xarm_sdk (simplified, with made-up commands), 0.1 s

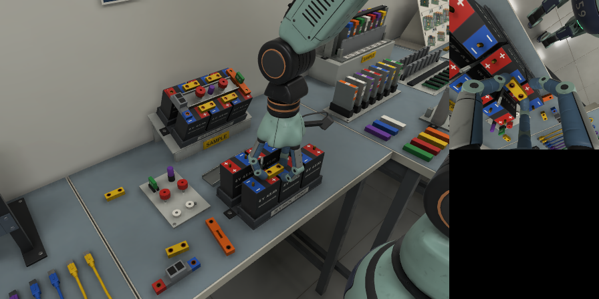R 292 18 120, -6 0 -100, -39 92 3, 40, tips 0 -34 147, 16 9 143, -27 17 147. Base. Camera -11 444 584, 59 -52 -62, -67 -74 -1
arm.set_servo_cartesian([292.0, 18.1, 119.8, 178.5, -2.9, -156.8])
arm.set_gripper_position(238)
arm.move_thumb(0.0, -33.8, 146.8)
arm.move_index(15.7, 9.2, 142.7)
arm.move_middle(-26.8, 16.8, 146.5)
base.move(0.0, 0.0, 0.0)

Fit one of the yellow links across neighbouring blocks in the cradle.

arm.set_servo_cartesian([292.0, 18.1, 118.8, 178.5, -3.0, -156.8])
arm.set_gripper_position(265)
arm.move_thumb(0.0, -36.8, 146.8)
arm.move_index(18.7, 10.7, 142.7)
arm.move_middle(-29.8, 18.4, 146.5)
